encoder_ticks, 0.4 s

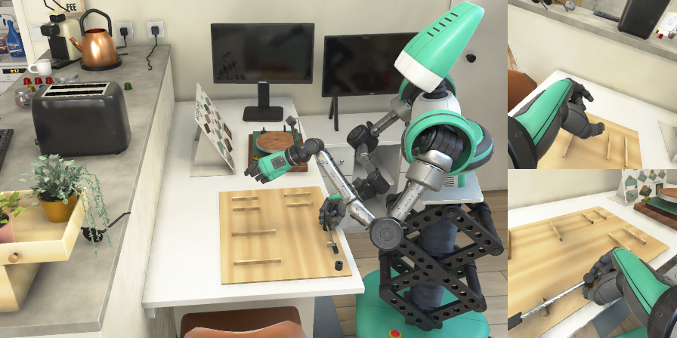R joints 56 4 -96 107 -4 -99 142, 366 163 31, 31 49 -81, 84 -54 0, 18, tips 15 24 124, 15 69 126, 7 43 75, -10 40 66, -22 39 59. L joints 34 31 -14 120 13 -80 92, 607 208 243, 58 -49 -65, -65 -76 0, 32, tips 15 -15 125, 15 -79 125, 6 -44 74, -10 -40 66, -22 -39 60. Torso joints 207. Base. Camera 309 1565 1034, 19 -85 -49, -98 -21 -2
2684,2091,952,3262,2002,916,3664,18,15,24,124,15,69,126,7,43,75,-10,40,66,-22,39,59,2437,2399,1888,3419,2192,1138,3100,32,15,-15,125,15,-79,125,6,-44,74,-10,-40,66,-22,-39,60,207,0,0,2048

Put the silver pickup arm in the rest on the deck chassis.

2684,2091,952,3263,2002,916,3664,0,16,42,120,17,52,122,7,43,72,-10,40,63,-21,40,56,2437,2399,1888,3419,2192,1138,3100,32,15,-14,125,15,-79,125,6,-44,74,-10,-40,66,-21,-39,60,207,0,0,2048
